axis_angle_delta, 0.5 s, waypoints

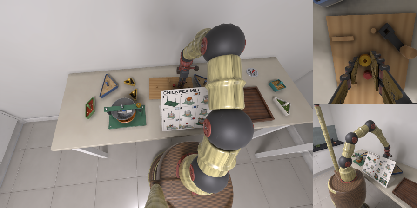R 641 -24 37, 0 0 -100, -100 2 0, 28. Camera 43 188 873, 46 -2 -89, -5 -100 0

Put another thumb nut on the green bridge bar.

position: -0.2 0.5 3.6; rotation: -0.04 0.09 0.99 1.0; gripper: 0.1
